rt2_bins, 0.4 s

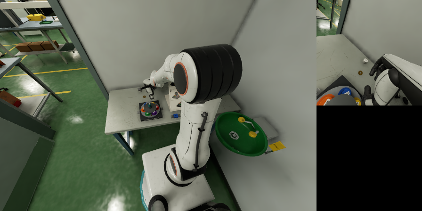R 615 36 77, 2 1 -100, 99 11 2, 23, tips 23 35 154, 24 96 157, 9 61 105, -14 57 94, -31 55 84. Base. Head -16 52. Camera 13 136 717, 58 -17 -79, -28 -96 0

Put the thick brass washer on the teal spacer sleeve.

0 136 133 125 128 130 106 220 129 131 128 128 128 128 128 129 128 128 128 128 129 128 128 128 128 128 128 128
